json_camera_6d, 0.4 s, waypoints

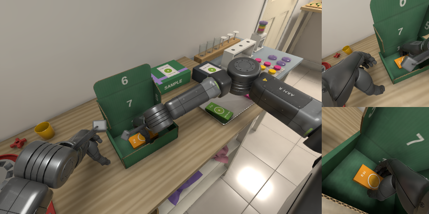R -72 119 691, 4 71 70, -56 -56 60, 50, tips 14 14 124, 21 79 125, 4 79 125, -13 79 121, -28 90 109. L -179 134 513, 33 53 78, 56 56 -61, 69, tips 15 -5 124, 21 -89 125, 4 -89 125, -12 -89 121, -27 -87 110. Base. Camera 585, -4 -71 -70
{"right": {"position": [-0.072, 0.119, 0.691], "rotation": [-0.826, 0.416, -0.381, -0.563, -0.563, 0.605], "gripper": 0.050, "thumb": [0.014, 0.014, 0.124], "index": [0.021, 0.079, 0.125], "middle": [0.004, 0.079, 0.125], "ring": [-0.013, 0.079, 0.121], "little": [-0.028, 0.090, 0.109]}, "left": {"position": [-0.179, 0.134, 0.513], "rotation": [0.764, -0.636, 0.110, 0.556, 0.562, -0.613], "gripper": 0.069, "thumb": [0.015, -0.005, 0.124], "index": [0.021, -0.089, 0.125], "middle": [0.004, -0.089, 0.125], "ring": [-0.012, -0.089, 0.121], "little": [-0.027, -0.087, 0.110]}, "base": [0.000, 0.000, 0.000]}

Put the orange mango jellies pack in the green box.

{"right": {"position": [-0.072, 0.119, 0.691], "rotation": [-0.826, 0.416, -0.381, -0.563, -0.563, 0.605], "gripper": 0.051, "thumb": [0.015, 0.013, 0.124], "index": [0.021, 0.080, 0.125], "middle": [0.004, 0.080, 0.125], "ring": [-0.013, 0.080, 0.121], "little": [-0.028, 0.091, 0.109]}, "left": {"position": [-0.179, 0.134, 0.513], "rotation": [0.764, -0.636, 0.110, 0.556, 0.562, -0.612], "gripper": 0.069, "thumb": [0.015, -0.005, 0.124], "index": [0.021, -0.089, 0.125], "middle": [0.004, -0.089, 0.125], "ring": [-0.012, -0.090, 0.121], "little": [-0.028, -0.090, 0.109]}, "base": [0.000, 0.000, 0.000]}
